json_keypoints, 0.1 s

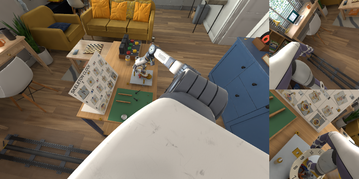R 466 -596 120, 2 -5 -100, 81 58 -2, 33, tips 16 25 123, 23 72 125, 6 74 124, -10 42 56, -22 42 51. L 539 151 523, 0 0 -100, -100 0 0, 96, tips 15 12 123, 21 -106 124, 4 -106 125, -13 -107 122, -28 -104 102. Base. Head -52 55. Camera 95 -57 767, 36 -45 -82, -78 -62 0
{"right": {"points": [464.2, -589.8, 239.7, 444.8, -611.1, 120.2, 487.7, -580.4, 119.4], "thumb": [15.8, 25.5, 123.1], "index": [23.1, 72.1, 124.7], "middle": [5.8, 74.2, 124.1], "ring": [-9.8, 41.8, 56.2], "little": [-21.9, 42.0, 51.0]}, "left": {"points": [539.5, 150.9, 642.6, 481.4, 150.9, 522.6, 597.4, 150.9, 522.6], "thumb": [15.1, 12.0, 123.1], "index": [21.1, -105.6, 124.2], "middle": [4.0, -106.2, 125.3], "ring": [-12.5, -106.9, 121.5], "little": [-28.1, -104.4, 102.2]}, "base": [0.0, 0.0, 0.000], "head": [-0.901, 0.959]}

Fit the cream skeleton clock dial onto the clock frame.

{"right": {"points": [464.4, -590.7, 240.7, 448.5, -608.3, 121.1, 484.0, -582.9, 120.6], "thumb": [15.8, 30.5, 123.1], "index": [23.1, 67.1, 124.7], "middle": [5.8, 69.2, 124.1], "ring": [-10.8, 43.6, 55.4], "little": [-21.6, 42.0, 50.8]}, "base": [0.1, 0.0, 0.000]}
